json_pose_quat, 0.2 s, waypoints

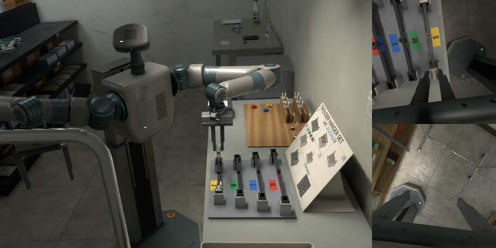R 221 -566 283, 0 0 -100, -54 -84 0, 128. L 405 101 139, 0 0 -100, -79 -61 0, 22. Base. Camera 1255 -946 974, -62 63 -47, 74 67 -8
{"right": {"position": [0.221, -0.566, 0.283], "rotation": [0.001, 0.960, -0.280, 0.000], "gripper": 0.128}, "left": {"position": [0.405, 0.101, 0.139], "rotation": [0.000, -0.897, 0.442, 0.001], "gripper": 0.022}, "base": [0.000, 0.000, 0.000]}

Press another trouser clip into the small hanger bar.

{"right": {"position": [0.220, -0.566, 0.283], "rotation": [0.002, 0.960, -0.280, 0.000]}, "left": {"position": [0.405, 0.100, 0.137], "rotation": [0.000, -0.897, 0.442, 0.000], "gripper": 0.000}}
